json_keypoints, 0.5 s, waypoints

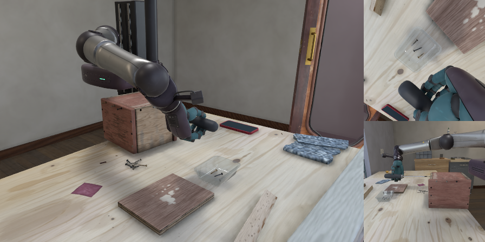R 197 608 152, -98 -4 -19, 19 3 -98, 22, tips 15 27 124, 22 64 126, 5 65 125, -13 61 121, -28 61 109. Camera 825 1052 422, -73 -60 -32, -64 77 0
{"arm": {"points": [314.6, 612.5, 175.1, 192.9, 606.9, 173.3, 200.8, 608.4, 131.7], "thumb": [15.1, 26.8, 124.1], "index": [21.9, 63.7, 125.6], "middle": [4.6, 64.7, 124.6], "ring": [-12.5, 61.1, 121.2], "little": [-27.7, 61.0, 109.0]}}

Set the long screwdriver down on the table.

{"arm": {"points": [314.8, 639.0, 184.4, 195.6, 633.5, 165.6, 202.9, 634.2, 139.1], "thumb": [15.1, 61.7, 110.1], "index": [20.1, 41.7, 117.1], "middle": [4.9, 54.5, 120.4], "ring": [-12.4, 56.7, 119.9], "little": [-27.5, 61.8, 109.0]}}
